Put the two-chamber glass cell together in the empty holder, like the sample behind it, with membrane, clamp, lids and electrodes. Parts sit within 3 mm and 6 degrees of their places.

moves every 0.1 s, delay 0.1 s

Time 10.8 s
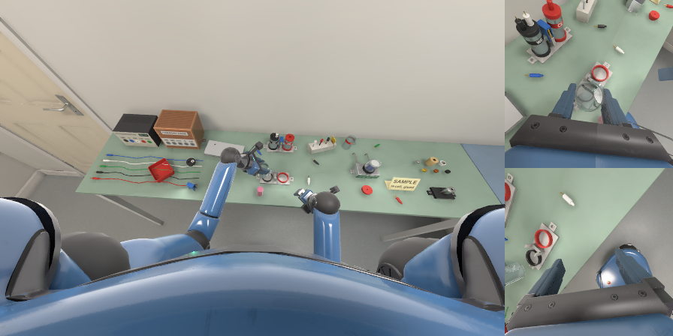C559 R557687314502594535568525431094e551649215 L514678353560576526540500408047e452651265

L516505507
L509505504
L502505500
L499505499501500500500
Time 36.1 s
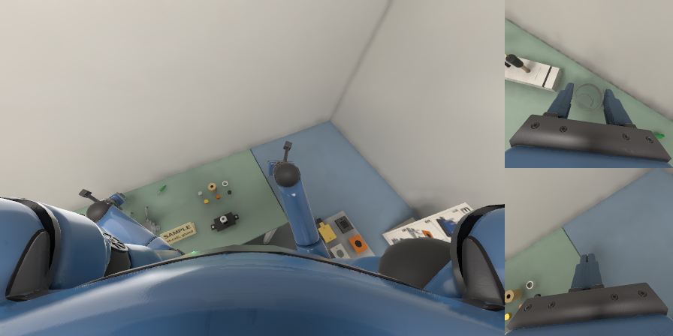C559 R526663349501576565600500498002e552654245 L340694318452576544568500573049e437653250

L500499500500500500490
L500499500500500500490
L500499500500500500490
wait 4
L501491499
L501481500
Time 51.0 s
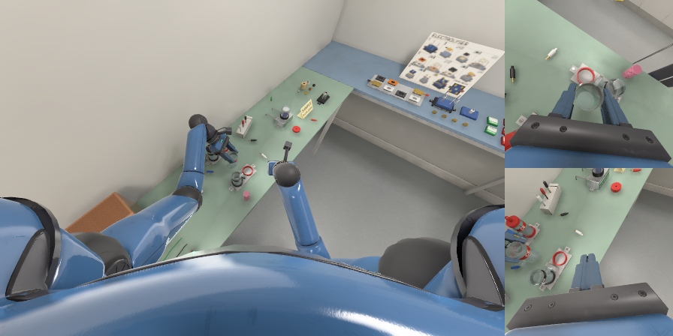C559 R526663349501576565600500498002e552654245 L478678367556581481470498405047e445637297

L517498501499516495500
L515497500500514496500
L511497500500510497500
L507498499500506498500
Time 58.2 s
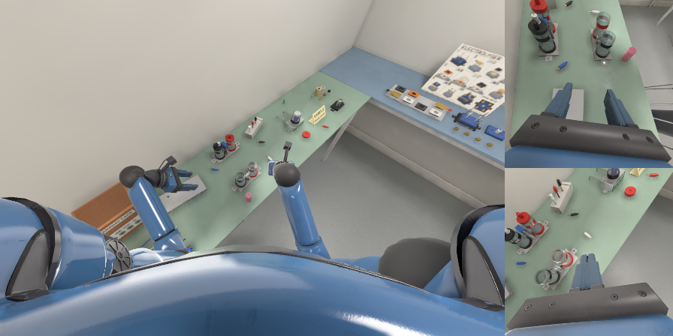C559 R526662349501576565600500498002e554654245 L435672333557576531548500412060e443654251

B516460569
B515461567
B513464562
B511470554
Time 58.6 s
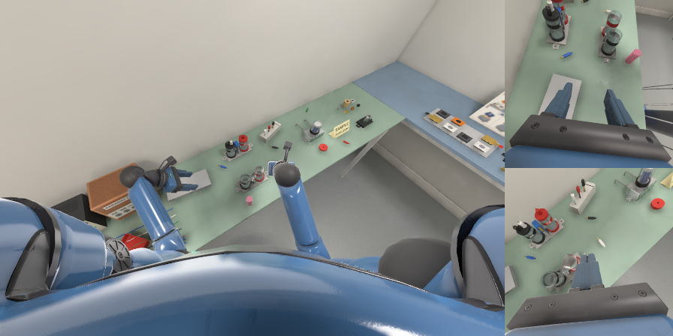C559 R525663349501576565600500498002e550654243 L434672333556577531548500412060e440654251

B509477542
B506484528
B502493513
B500495509
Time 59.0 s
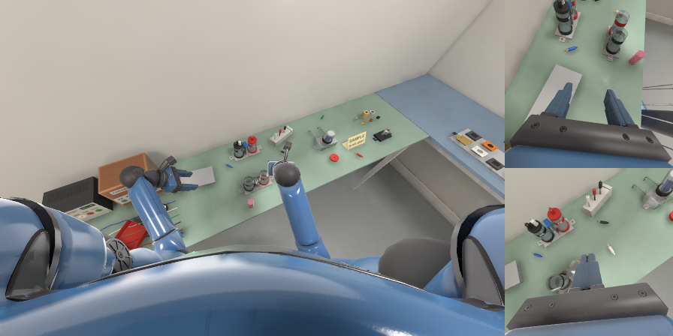C559 R525663349501576565600500498002e551654244 L434672333556577531548500412060e440653250

B498490518
L499499499 B497479534
B496470547
B497463558
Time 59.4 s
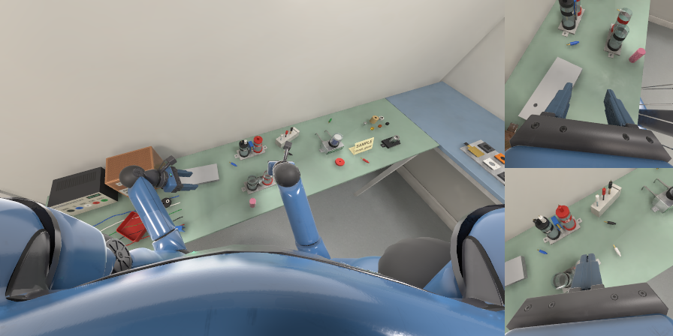C559 R527662349501576565600499498002e554654244 L436672333557576531548500412060e443653252

B497459565
B497457568
B496458568
B497461564
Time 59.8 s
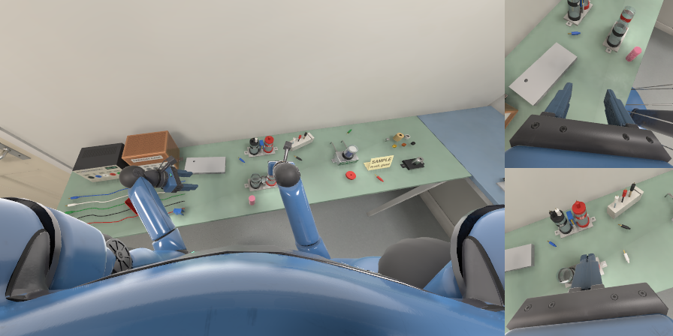C559 R525662349501576565600500498002e549654244 L434672333556577531548500412060e439654253

B497466557
B498473546
B498481532
B499490517
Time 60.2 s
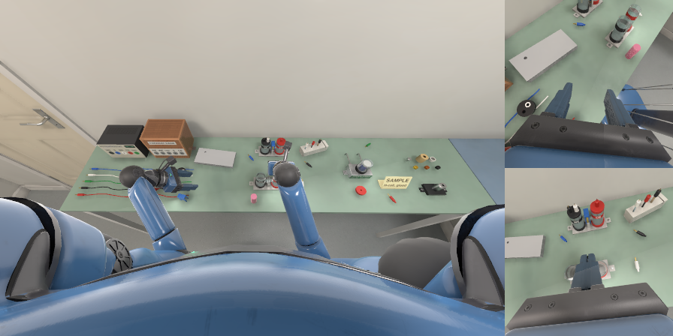C559 R525662349501576565600500498002e551654245 L434672333556577531548500412060e440654252

hold
hold
hold
hold
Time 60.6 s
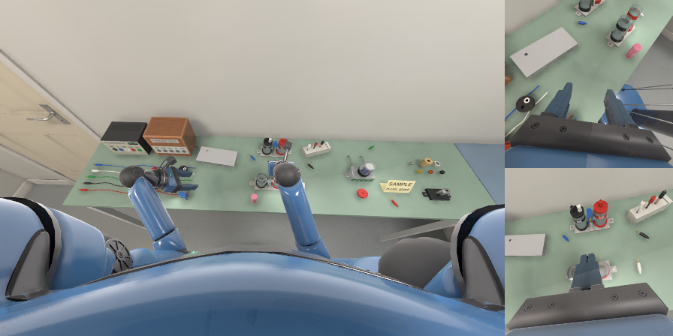C559 R526663349501576565600500498002e553654244 L435672333556577531548500412060e442654250

hold
hold
hold
hold
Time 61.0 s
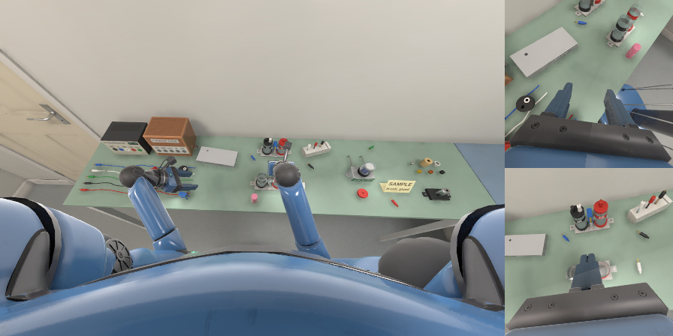C559 R525663349501576565600500498002e552654245 L434672333556577531548500412060e441654251

hold
R496509498
R494519497
R493527495500501500500
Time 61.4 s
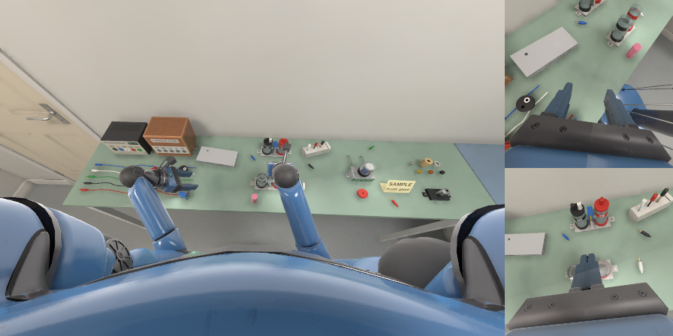C559 R525664348501576565600500498002e553654244 L435672333556577531548500412060e442654250

R491532494
R492528495500501500500
R494519497
R496509499
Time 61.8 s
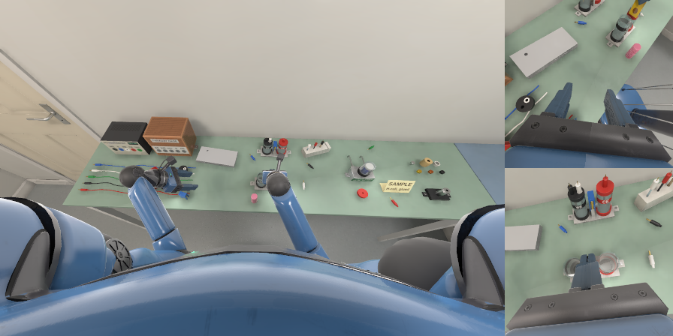C559 R521678346502576564600500497002e554654240 L434672333556577531548500412060e441654251

hold
hold
R501500499
hold
hold
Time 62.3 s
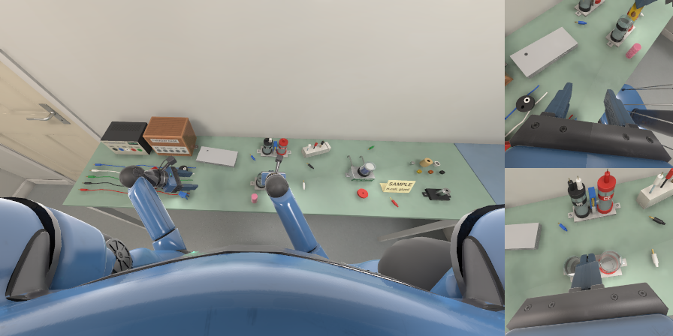C559 R521679346502576564600500497002e555654239 L435672333556577531548500412060e442654251

R500499500
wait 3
R500501501
R500502503
R500502504
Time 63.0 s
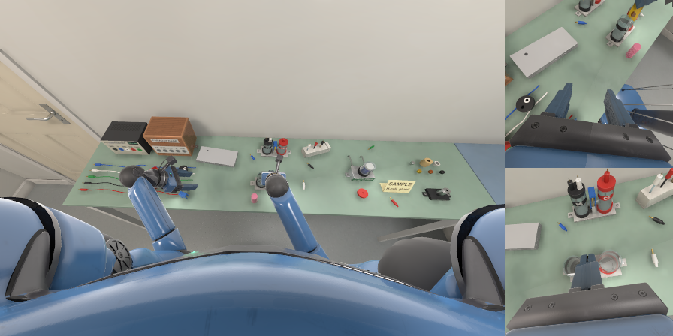C559 R521679346502576564600500497002e555654239 L435672333556577531548500412060e442654251

R500502504
R501503504
R501504502
R500504501
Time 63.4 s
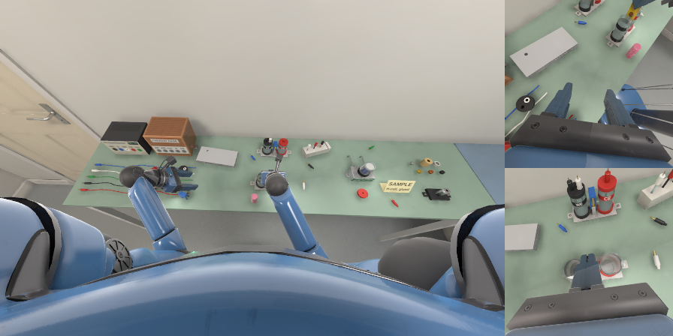C559 R521681348502577564600500497002e554654240 L435672333556577531548500412060e442654251

R500505500
R500505500
R500505500500501500500
R500505500
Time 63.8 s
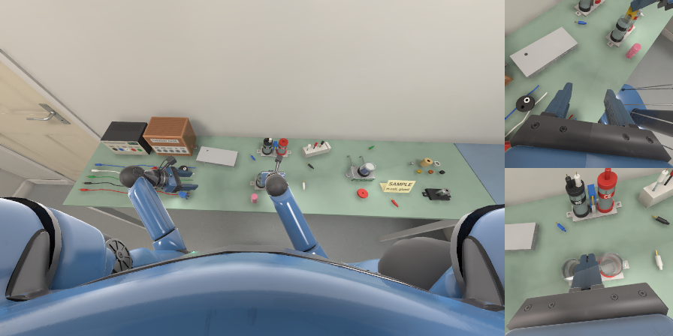C559 R521683348502576564600500497002e554654240 L435672333556577531548500412060e442654251

R500504500
R500505499
R500505499
R499505500
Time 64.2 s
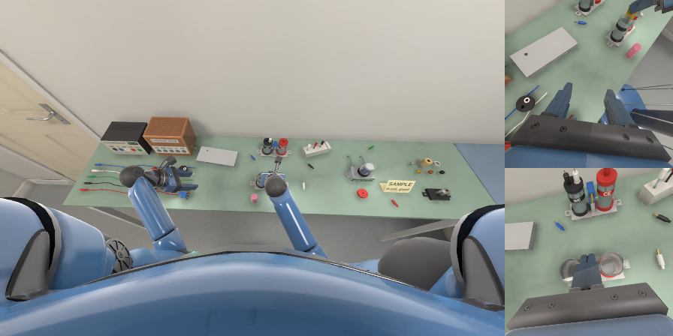C559 R521685348503576565600500496002e555654240 L435672333556577531548500412060e442654251

R499505500
R500505500
R500505500
R500505500
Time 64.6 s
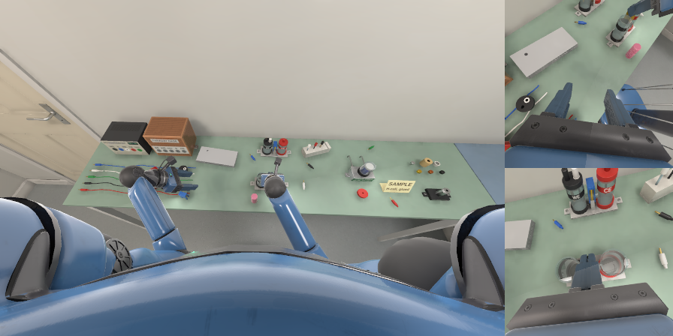C559 R521687348503576564600500496002e555654240 L435672333556577531548500412060e442654251

R500505500
R500505500
R500505500
R500505500
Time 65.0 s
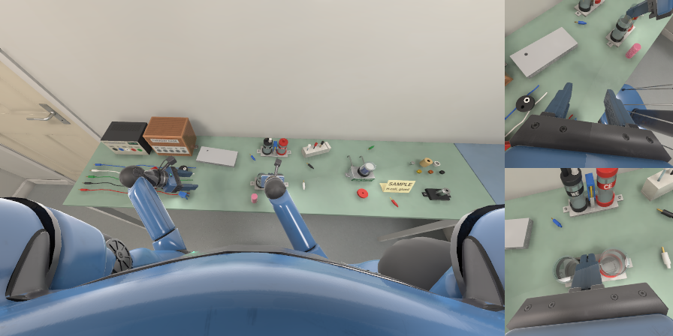C559 R521690348503576564600500496002e555654239 L435672333556577531548500412060e442654251

R500505500
R499503500
hold
R500500500
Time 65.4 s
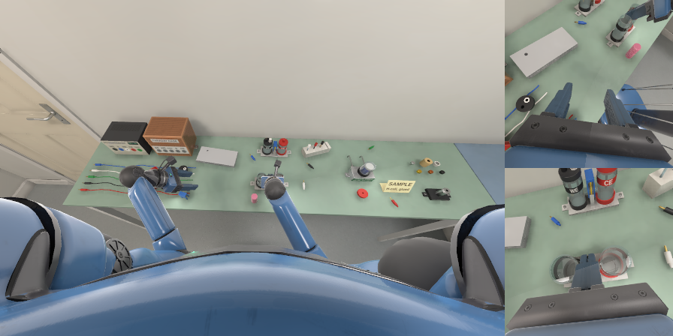C559 R521692348503576564600500496002e555654239 L435672333556577531548500412060e442654251

hold
hold
R500500500500500500510
hold
hold
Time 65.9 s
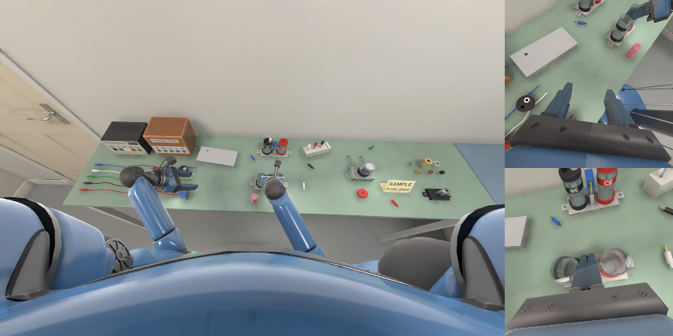C559 R521692348503576564600500496002e555654239 L435672333556577531548500412060e442654251

hold
R500495500 L499501500500499500500
R500487500 L497502499499496501500
R501478500500500500540 L493504497498492501500
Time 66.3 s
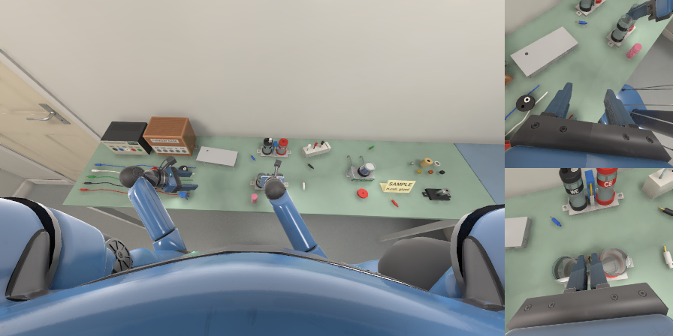C559 R521690348503576564600500496012e555654239 L434672333556577532550500413060e442654250

R504473501500501500540 L490506496497489502500
R515477504500503500540 L488508496497487503500
R531489508500507500538 L487509495497485503500
R544499511500510500500 L486509495496484503500
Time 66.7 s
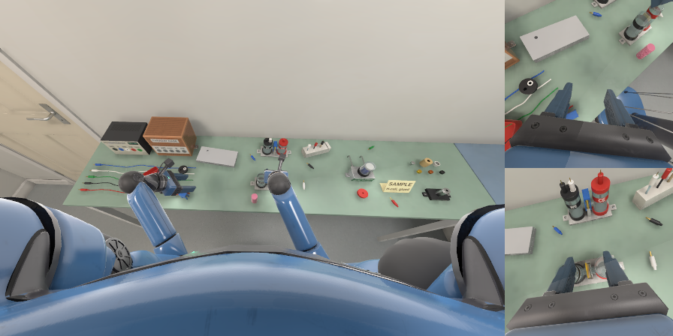C559 R526681350505576564600500492052e554654240 L430675331547580538564499423060e444654247

R550504512500511500500 L485510495496483503500
R553506510500511500500 L485510495496483503500
R553506508500511499500 L486510494496484503500
R553506505500512499500 L485509494496484503500
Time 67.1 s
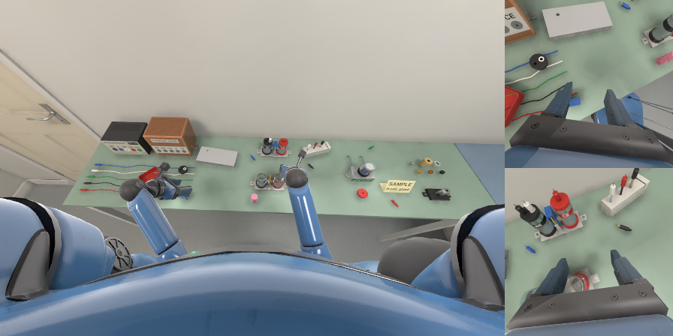C559 R548682354515577562597500476078e553654240 L423680329533584543582497442060e447654242

R554505501500512500500 L485509494497484503500
R554505498500512500500 L486509495497485503500
R554506496500511500500 L488508495497486503500
R553506493499511499500 L491506496497489503500
